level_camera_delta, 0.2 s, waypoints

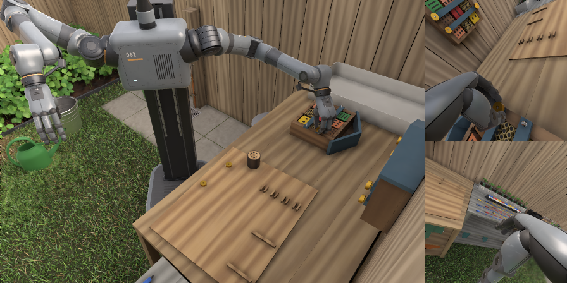R -516 592 728, 1 100 0, 37 0 -93, 96, tips 17 -13 122, 29 106 123, 6 107 125, -18 107 121. L 402 849 962, -2 100 -1, -23 0 97, 19, tips 18 -28 123, 25 -65 124, 6 -63 125, -14 -43 56. Base. Camera 946, -4 68 73, 100 5 0

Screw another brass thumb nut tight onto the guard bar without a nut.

R499500500500500500500t500500500 L497499500500501500504t500503500i500496500m500495499r500500501 B500500500
